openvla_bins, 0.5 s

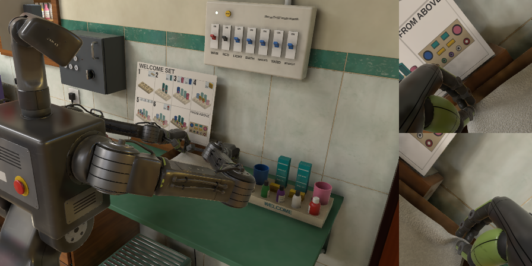R 108 121 1375, 17 67 72, 39 -72 57, 2, tips 16 41 123, 23 58 125, 6 58 125, -10 43 56, -22 41 51. L -65 73 1473, 25 69 68, -58 67 -47, 0, tips 16 -43 122, 23 -58 125, 6 -58 125, -10 -43 56, -22 -42 51. Base. Camera 1559, 4 -92 -39

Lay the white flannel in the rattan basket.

130 130 131 130 128 127 0 128 128 128 128 128 128 128 128 128 128 128 128 128 128 128 130 130 132 130 127 126 0 128 128 128 128 128 128 128 128 128 128 128 128 128 128 128 128 128 128
